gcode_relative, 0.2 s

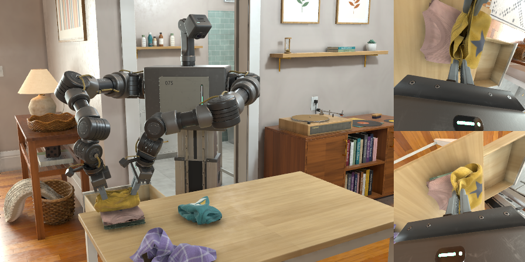R 502 -215 913, -42 2 -91, -77 -54 34, 6. L 437 -127 913, -13 -40 -91, -77 -53 35, 7. Base. Camera 1816 423 1445, -96 -21 -21, -21 98 -1

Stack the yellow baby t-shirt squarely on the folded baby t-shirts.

T1 G91 G1 X7.2 Y5.1 Z-8.4 A-1.1 B1.6 C-0.3 S4.5
T2 G91 G1 X8.2 Y4.7 Z-8.7 A-1.2 B1.6 C-0.1 S4.3
